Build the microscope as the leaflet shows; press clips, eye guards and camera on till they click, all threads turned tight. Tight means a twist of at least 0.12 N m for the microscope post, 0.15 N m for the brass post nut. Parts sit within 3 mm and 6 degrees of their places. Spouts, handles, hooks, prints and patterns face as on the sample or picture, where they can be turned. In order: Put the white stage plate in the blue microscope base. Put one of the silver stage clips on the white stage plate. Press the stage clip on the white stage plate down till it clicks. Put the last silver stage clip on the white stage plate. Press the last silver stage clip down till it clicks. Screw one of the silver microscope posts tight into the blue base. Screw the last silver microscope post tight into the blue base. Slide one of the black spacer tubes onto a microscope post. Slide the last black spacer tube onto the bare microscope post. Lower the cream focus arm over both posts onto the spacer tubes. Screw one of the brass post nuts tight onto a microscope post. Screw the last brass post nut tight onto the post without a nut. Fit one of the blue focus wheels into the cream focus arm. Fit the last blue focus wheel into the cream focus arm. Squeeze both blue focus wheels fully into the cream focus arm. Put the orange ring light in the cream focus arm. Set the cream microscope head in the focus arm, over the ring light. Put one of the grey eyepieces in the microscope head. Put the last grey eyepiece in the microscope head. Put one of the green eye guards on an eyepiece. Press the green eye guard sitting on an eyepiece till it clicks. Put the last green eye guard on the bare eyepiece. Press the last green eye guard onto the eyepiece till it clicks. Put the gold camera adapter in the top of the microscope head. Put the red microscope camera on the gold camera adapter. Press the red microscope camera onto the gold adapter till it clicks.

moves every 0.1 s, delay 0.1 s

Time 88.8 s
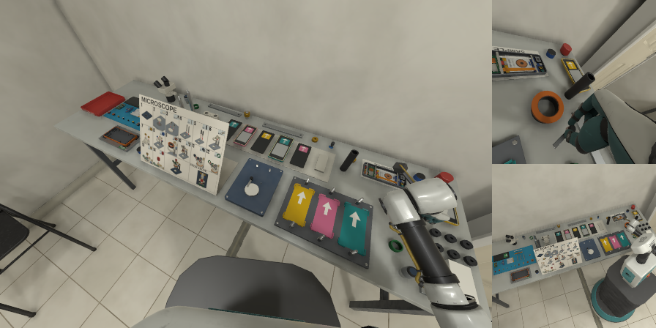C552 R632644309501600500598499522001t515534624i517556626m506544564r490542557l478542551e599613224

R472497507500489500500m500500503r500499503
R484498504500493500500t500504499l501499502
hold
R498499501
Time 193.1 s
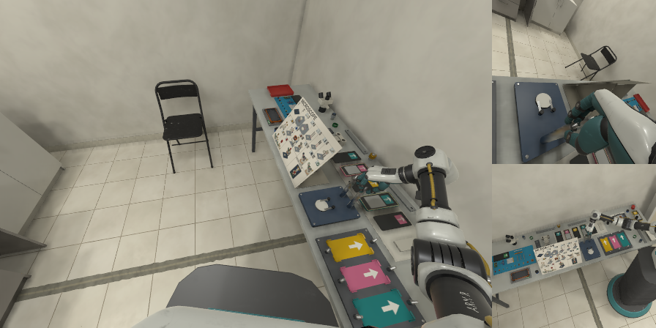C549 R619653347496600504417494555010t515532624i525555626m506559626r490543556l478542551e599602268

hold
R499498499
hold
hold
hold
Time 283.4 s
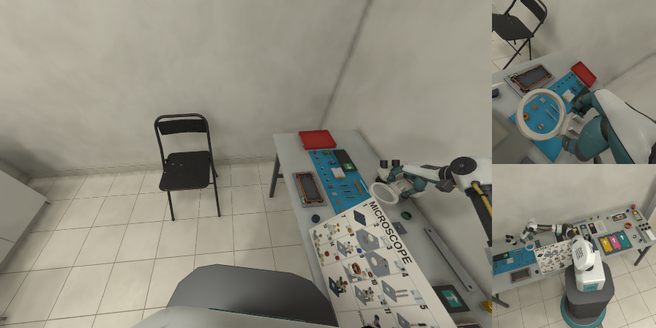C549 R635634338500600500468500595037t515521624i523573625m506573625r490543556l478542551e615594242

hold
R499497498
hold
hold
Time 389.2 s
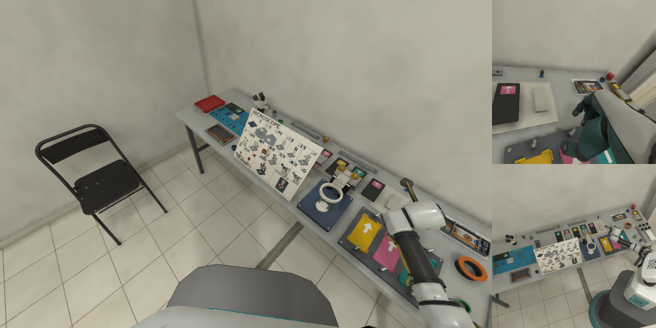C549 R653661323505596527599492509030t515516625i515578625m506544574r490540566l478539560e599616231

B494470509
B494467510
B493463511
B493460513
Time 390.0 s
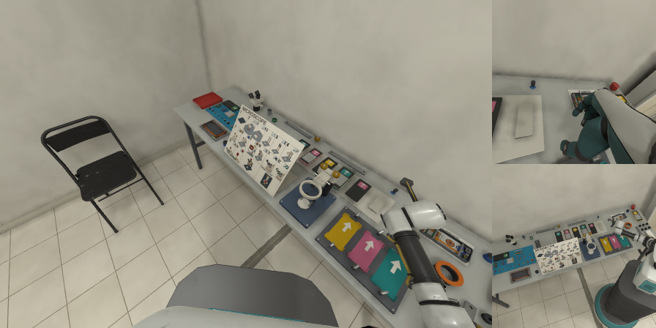C549 R652661323505596527599493509030t515516625i515578625m506544574r490540566l478539560e597616231

B492452515
B492453515
B491453515
B491455514
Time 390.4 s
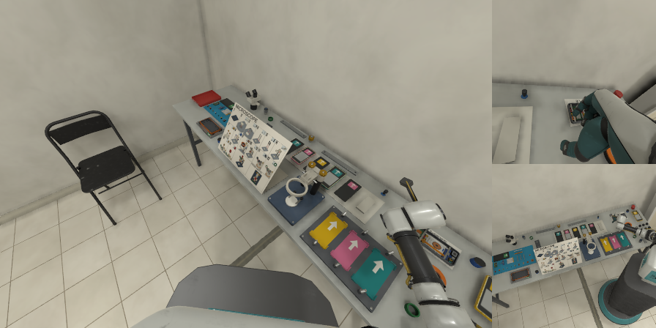C549 R652661323505596527599492509030t515516625i515578625m506544574r490540566l478539560e597616232

B492456513
B493459513
B493461512
B493465511
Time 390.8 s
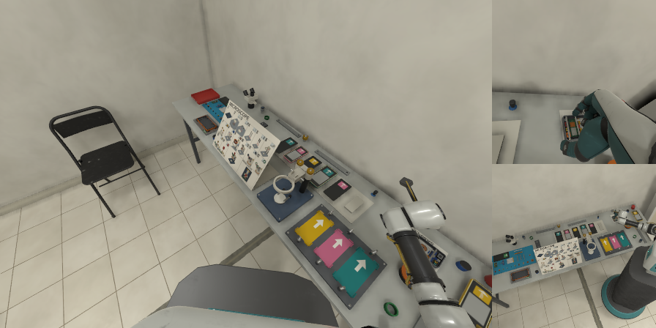C549 R652661323505596527599493509030t515516625i515578625m506544574r490540566l478539560e598616232

B494468510
B495471509
B496475508
B496479506
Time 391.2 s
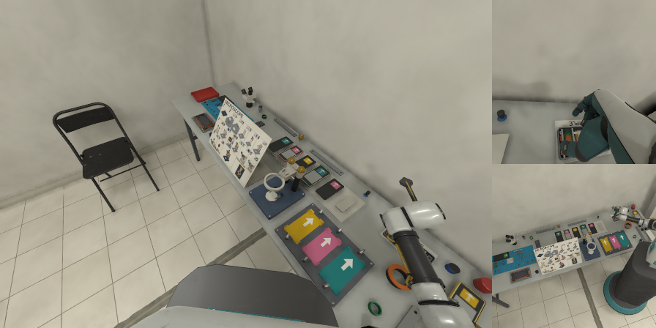C549 R651661323505596527599493509030t515516625i515578625m506544574r490540566l478539560e597616232

B497484505
B498489504
B499494502
hold
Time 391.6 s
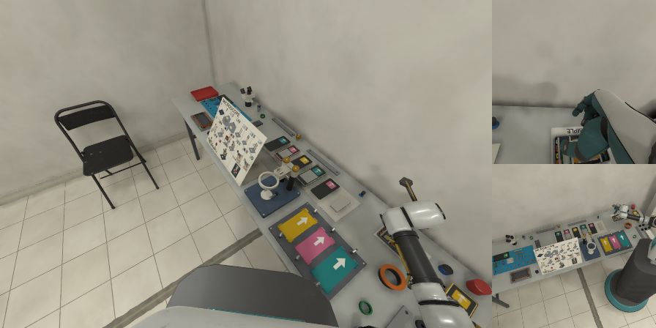C549 R651661323505596527599493509030t515516625i515578625m506544574r490540566l478539560e596616232

hold
hold
hold
hold
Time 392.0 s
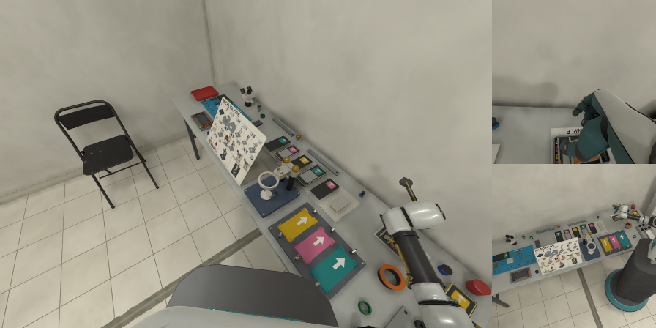C549 R652661323505596527599492509030t515516625i515578625m506544574r490540566l478539560e597616231

R509504488502504500500
R518510476504509500500
R527516463507514501500
R531518458508517501500
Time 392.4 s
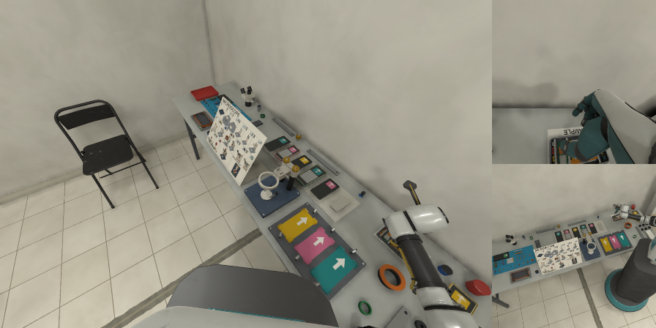C549 R656664318507595530600493501030t515516625i515578625m506544574r490540566l478539560e600614226

R533519455508518501500
R534520455508518500500
R534520455509517500500
R533520456508517500500
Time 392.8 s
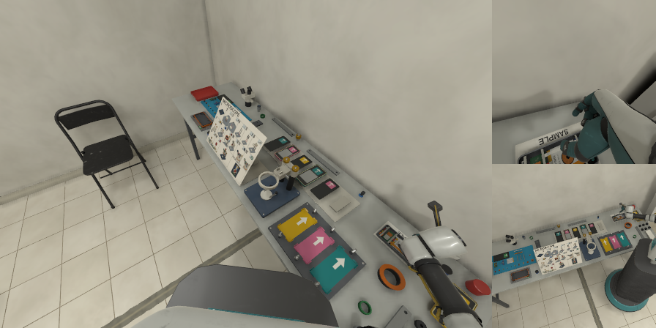C549 R668671304512592537598495480030t515516625i515578625m506544574r490540566l478539560e603609219

R532518458508517500500
R528516463507515500500
R522513471505512500500
R515509479504508500500
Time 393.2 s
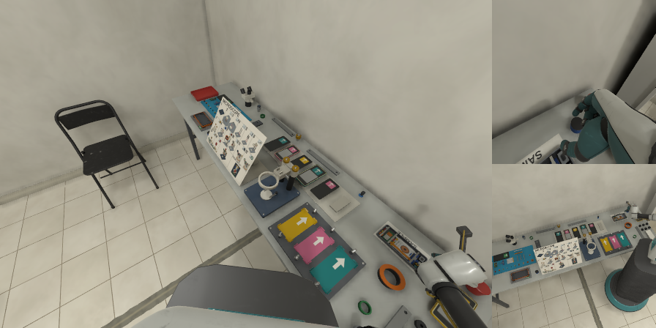C549 R682679286521588543591499458030t515516625i515578625m506544574r490540566l478539560e604607216

R508504489502505500500
hold
hold
hold
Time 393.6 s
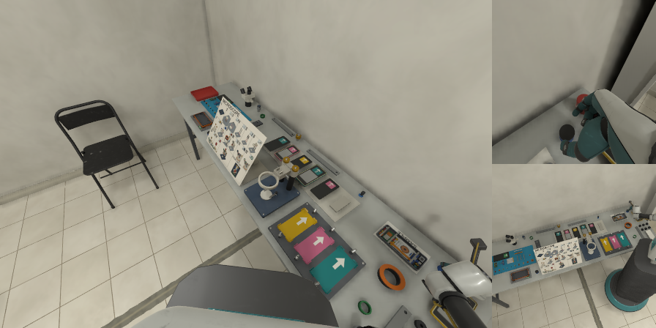C549 R686681282524586544588500452030t515516625i515578625m506544574r490540566l478539560e604607216

hold
hold
R501505503
R502511505
R501516506
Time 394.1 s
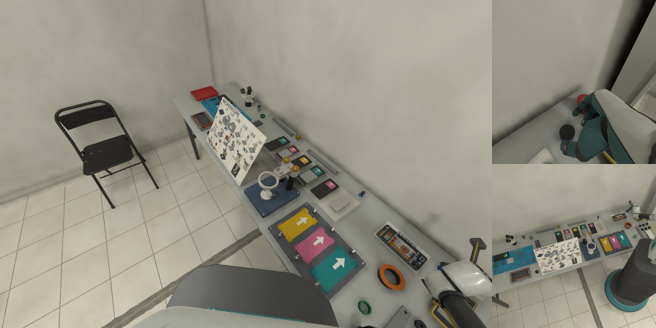C549 R686683283524586544588500452030t515516625i515578625m506544574r490540566l478539560e603610219

R500515504
R499514501
R499512500
R499507500
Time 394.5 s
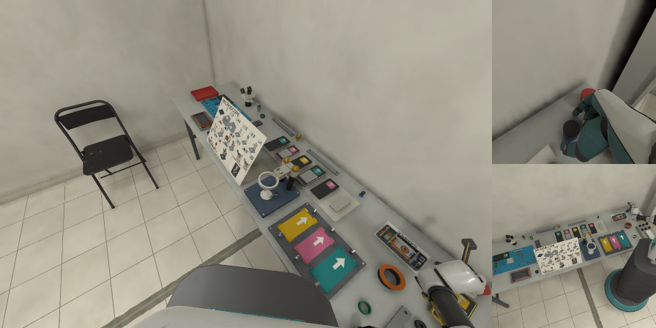C549 R686689284524587544588500452030t515516625i515578625m506544574r490540566l478539560e599614224

hold
hold
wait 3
R499497500
hold
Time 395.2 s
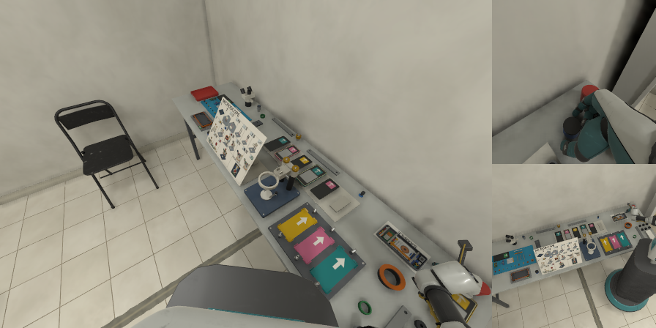C549 R686691284524587544588500452030t515516625i515578625m506544574r490540566l478539560e599614226

R498497500
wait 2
R499498500
Rt500507500i500495500
hold
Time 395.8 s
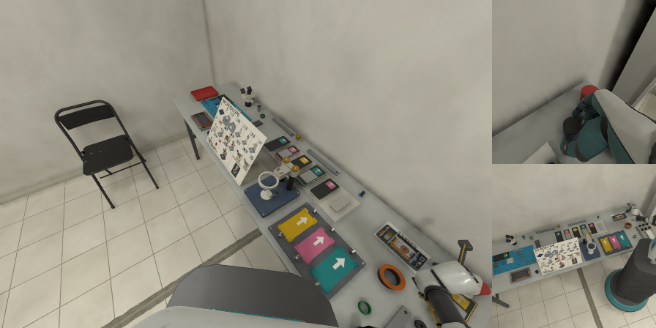C549 R686691284524587544588500452030t515516625i515578625m506544574r490540566l478539560e599614225

Rt500507500i500495500
Rt500505500i500495500
Rt500505500i500495500
Rt500505500i500495500
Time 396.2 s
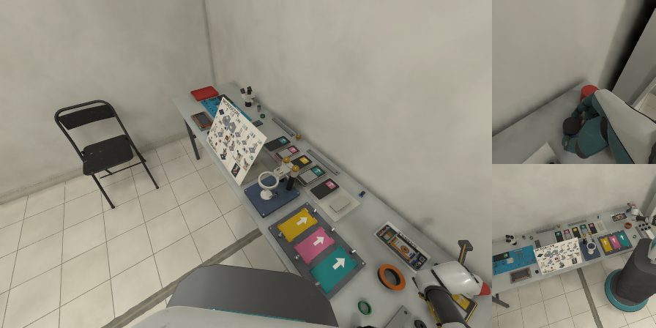C549 R686691284524587544588500452020t515523625i515572625m506544574r490540566l478539560e599614225

Rt500502500i500497500
Rt500504499i500495499m500500499r500500499l501500499
Rt501506498i501494498m500500497r500500497l501500497
Rt501508498i501492498
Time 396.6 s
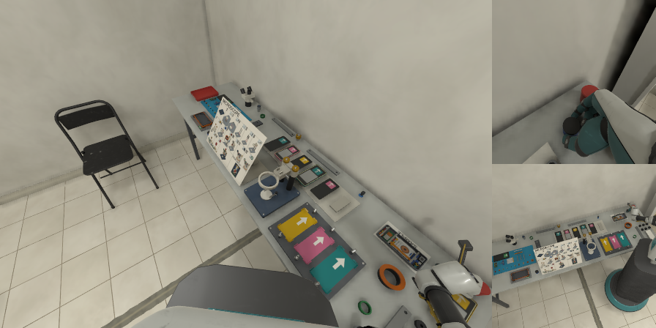C549 R686691284524586544588500452016t515525625i515570626m506544574r490540566l479539559e599614225

Rm500500497r500500497
Rt500507499m500500497r500500497l500500498
Rm500500497l500500498
hold
R499495500i500494499m500500497r500501498l500501498
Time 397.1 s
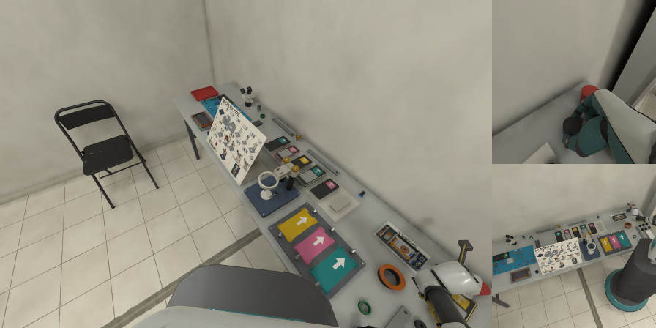C549 R686691284524587544588500452016t515526625i515569625m506544569r490540561l479539555e599614225

R499489500
R499480500
R499470500i501493499r500501499
R495466504497497498500
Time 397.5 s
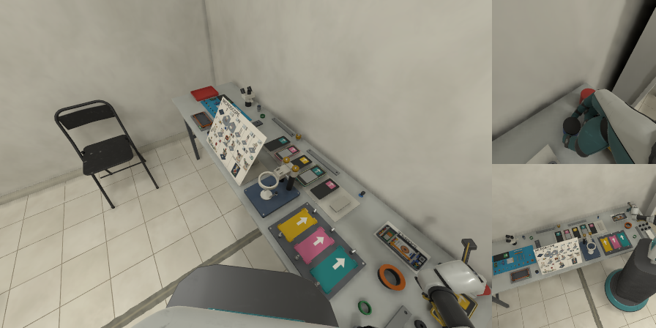C549 R686686284524586544588500452015t515526625i515570625m506544566r490541560l478540554e600612222

R489468509493492496500
R483475514490488493500
R480481517488486491500
R480485518488486491500
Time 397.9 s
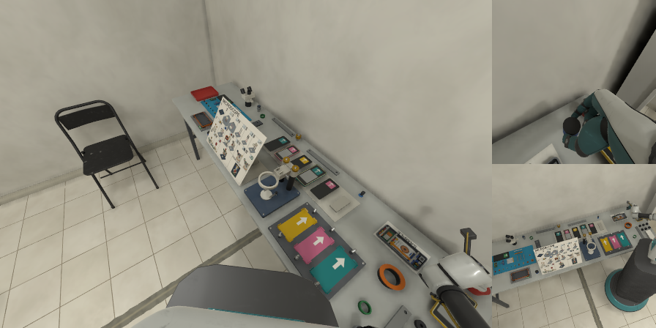C549 R682675287525589539592490462015t515526625i515569625m506544566r490541559l478540554e605606215

R480487518488486491500
R480487518488486491500
R479488517487486490500
R479487517487486490500
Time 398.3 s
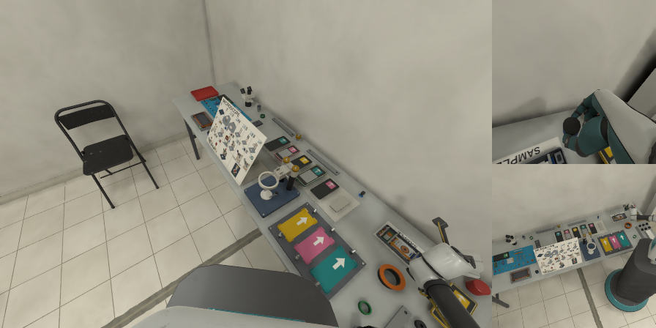C549 R674670294531591528595472486015t515526625i515569625m506544566r490541559l478540554e602609215

R479487517488486491500
R479487518488486491500
R479487518488485491500
R479488518488485491500
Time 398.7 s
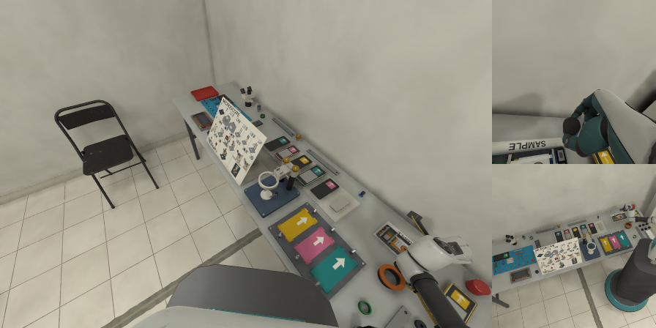C549 R668667299537591520592461506015t515526625i515569625m506544566r490541559l478540554e600611215

R480487517488485491500
R479488517488486490500
R479488517488486490500
R479487518487486491500
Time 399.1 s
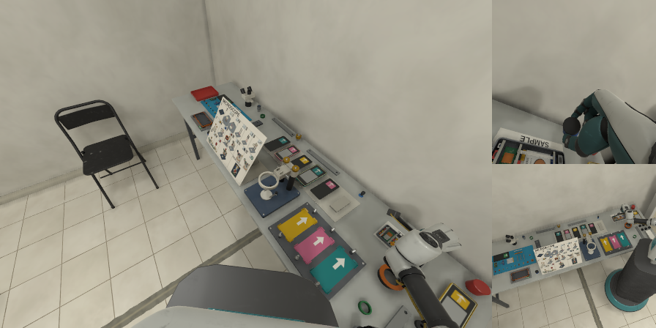C549 R659662306546588512582453533015t515526625i515569625m506544566r490541559l478540554e596615216

R480487517487486491500t499507499
R479487517488486491500
R479489516488486491500
R479488517488485491500
